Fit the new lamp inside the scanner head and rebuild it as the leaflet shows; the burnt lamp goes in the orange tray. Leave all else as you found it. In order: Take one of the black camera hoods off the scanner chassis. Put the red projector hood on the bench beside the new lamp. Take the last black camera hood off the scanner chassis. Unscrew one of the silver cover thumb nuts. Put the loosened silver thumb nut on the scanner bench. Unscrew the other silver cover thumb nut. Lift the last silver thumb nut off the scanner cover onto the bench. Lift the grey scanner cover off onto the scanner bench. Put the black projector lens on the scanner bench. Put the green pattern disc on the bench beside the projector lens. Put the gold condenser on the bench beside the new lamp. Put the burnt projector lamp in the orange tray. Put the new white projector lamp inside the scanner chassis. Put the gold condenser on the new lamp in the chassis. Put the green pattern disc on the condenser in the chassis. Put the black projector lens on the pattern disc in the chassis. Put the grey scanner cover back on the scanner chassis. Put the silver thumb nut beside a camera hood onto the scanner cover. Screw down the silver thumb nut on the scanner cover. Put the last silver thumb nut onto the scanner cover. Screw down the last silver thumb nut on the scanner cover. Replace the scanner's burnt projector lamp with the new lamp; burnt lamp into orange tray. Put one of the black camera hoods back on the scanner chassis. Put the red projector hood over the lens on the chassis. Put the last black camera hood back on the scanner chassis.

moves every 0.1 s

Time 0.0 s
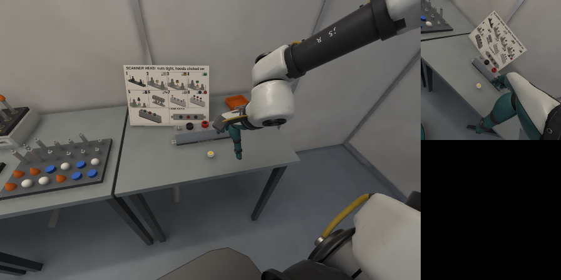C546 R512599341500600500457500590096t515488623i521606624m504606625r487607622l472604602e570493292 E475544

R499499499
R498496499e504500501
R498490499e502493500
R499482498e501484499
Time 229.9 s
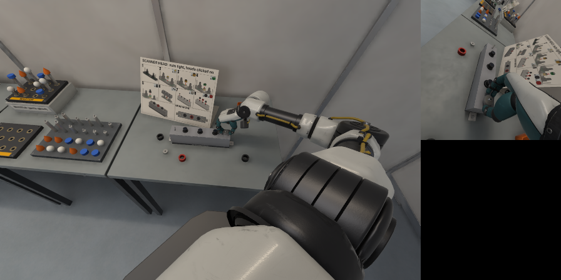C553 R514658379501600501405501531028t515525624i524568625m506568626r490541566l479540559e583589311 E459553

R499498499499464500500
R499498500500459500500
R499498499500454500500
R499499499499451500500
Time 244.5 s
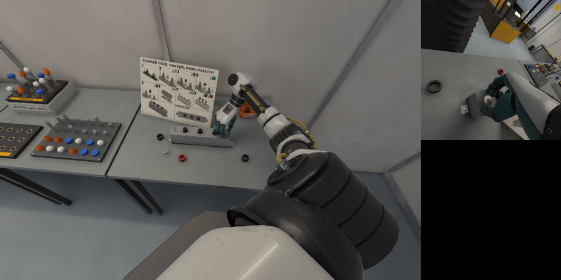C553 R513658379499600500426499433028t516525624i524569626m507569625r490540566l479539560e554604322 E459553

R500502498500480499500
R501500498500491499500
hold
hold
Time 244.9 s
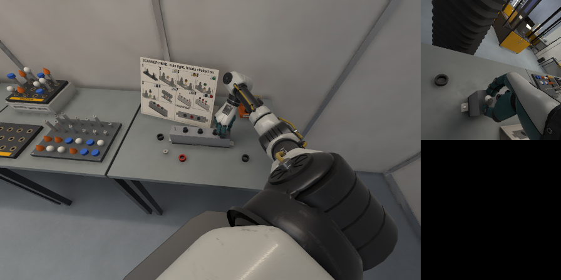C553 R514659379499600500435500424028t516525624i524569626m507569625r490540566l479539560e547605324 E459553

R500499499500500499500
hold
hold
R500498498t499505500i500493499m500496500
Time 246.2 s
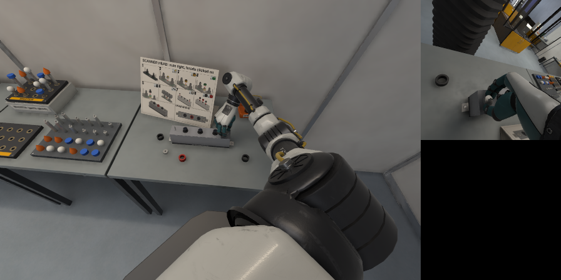C553 R514659379500600500435500424018t515529624i523561625m506562625r490540565l479539558e547605324 E459553

R500498499501510500500t502519495m499492497r500500497
R500498499501531500500t502519494i498490497r500500497l501501497
R500498499501546500500t502521493i498488496m499491496
R500498499500551500500t503523491i498486495m500489495r500500497l500500498
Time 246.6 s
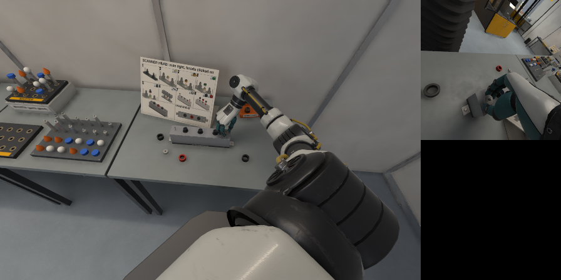C553 R514659379501600501412501453017t515530624i524562626m506561625r490540561l479540555e560603319 E459553

R500498499500549501500t503525491i497485495m500488495r500501497l500500498
R499498498501544501500l500500498
R499498498501539500500r500501498l500501498
R499499499501537500500r500501498
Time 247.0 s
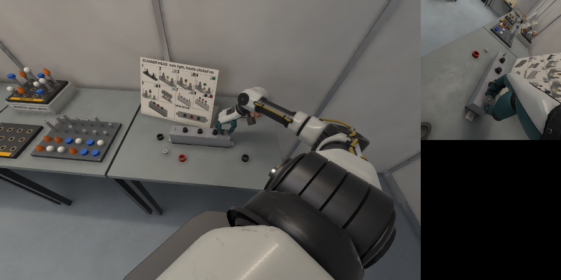C553 R514659379501600500401501515016t513530624i523561626m506562625r490541558l479540552e579593312 E459553

R499499499501535501500
R498499499501533501500
R498498499501533500500t505525491r499502499l500501499
R498498499501534500500
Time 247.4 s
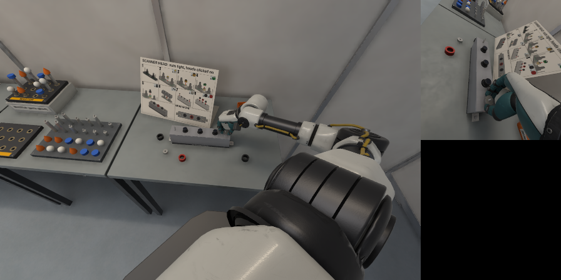C553 R514659379500600500420500560016t512530624i523561626m506562625r490542556l478541551e585592307 E459553

R499499499501535500500
R499499499500541500500t508525490
R499499499500548500500
R499498499501553499500t511525491
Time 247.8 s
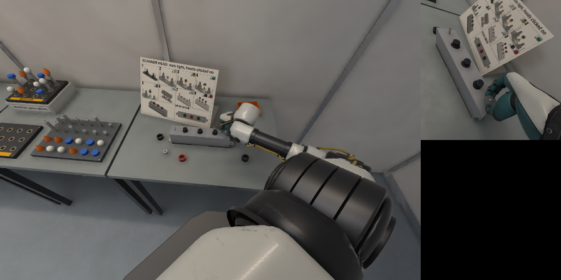C553 R513659379499600500466500594015t510531623i524560625m506562625r490543556l478541551e578608297 E459553

R500498500501555499500
R500499499500556499500
R500499499500555499500t512525491m499485493
R500499498500541499500
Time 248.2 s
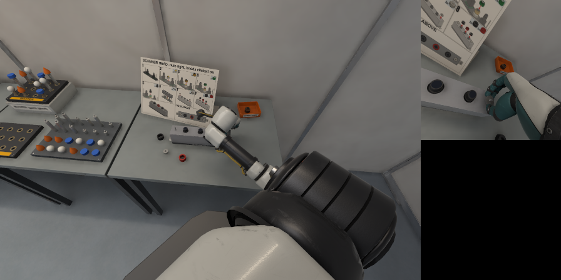C553 R514659379499600501543500590015t507531623i524559625m507563626r490543556l478541551e550627292 E459553

R500498498500520499500t516524491
Rt517524491i497486494
R499498498499501500500
hold
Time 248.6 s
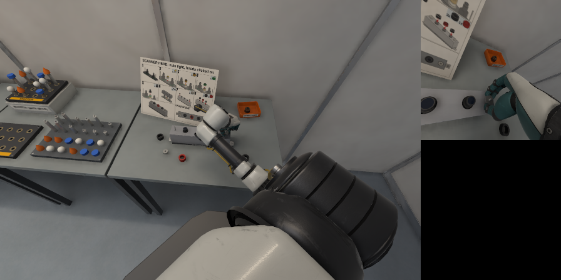C553 R514659379500600501559500581016t514531624i524560625m506563625r490543556l478541551e543629292 E459553

hold
R500498498500513499500
R500499498500534500500
R499498498500535500500
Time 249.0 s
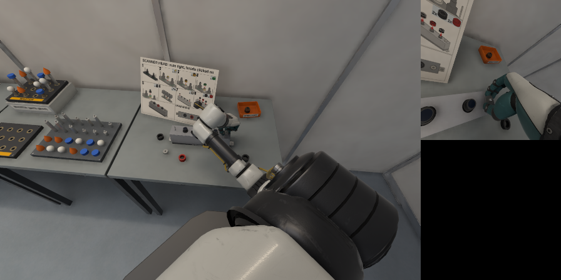C553 R513659380499600501574500567015t520532624i524559625m507564626r490543556l478541551e536629295 E459553

R500498497499519499500t503522492
Rt493515494i498491496m499486493
Ri499491497m499485494
Rt494505498
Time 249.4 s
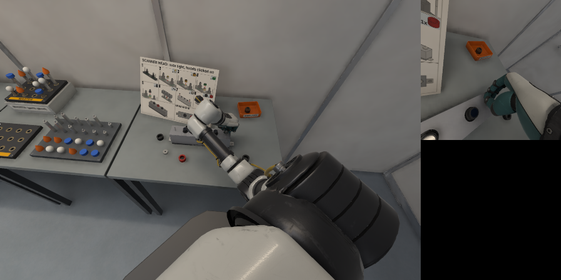C553 R514659379500600501585499553000t526550617i523555624m506562625r490543556l478541551e531628296 E459553

R500499493499500500500t493501500i499493498m499489495r500500501l500500501
Rt491489505i499503500m500498498r500500503
Rt489476507i501512501m500507499r500498508l501498505
Rt489472507i501514501m500509500r500498508l501498507
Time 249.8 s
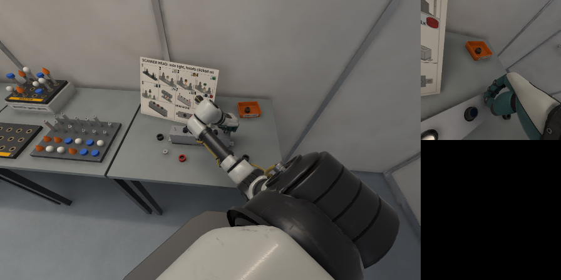C553 R514658379500600501585499553000t527548618i523561625m506564625r490542560l478541553e531628296 E459553

Rt486468506m500509500
Rt485473503i500505500m500504500r500499503l500499504
Rt494491501l500500502
Rt501502500
